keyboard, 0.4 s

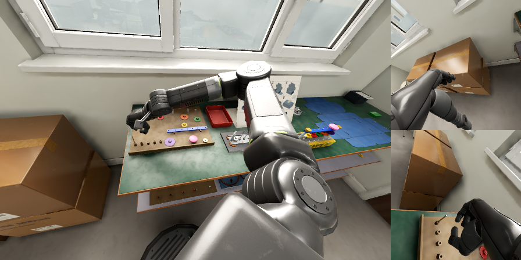R -206 461 395, -8 100 2, -93 -8 35, 4, tips 18 33 107, 18 61 108, 7 43 74, -10 40 66, -22 39 59. L -446 310 15, 0 100 0, 71 0 -70, 96, tips 15 12 123, 21 -106 124, 4 -106 125, -13 -107 122, -28 -104 102. Base. Head -46 41. Camera 557, 8 73 68, 99 -11 0

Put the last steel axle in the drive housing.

R> a25 f14 s5 x1
